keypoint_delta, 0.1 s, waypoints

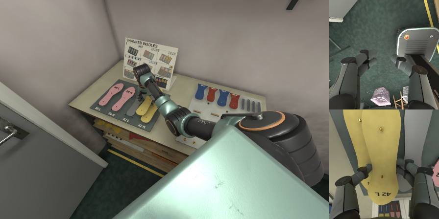R -111 614 537, 0 100 2, -91 -1 42, 52, tips 0 -35 145, 12 34 146, -12 35 146. L -324 739 -124, -8 99 -10, 86 12 49, 30, tips 0 24 145, 12 -23 147, -12 -23 147. Base. Head -36 52. Camera 1512, 0 79 61, 100 0 0

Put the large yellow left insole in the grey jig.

R501499499487501507513500494t500512498i500491498m500490498 L500500499501499500501500500t500500500i500500500m500500500 B516505518
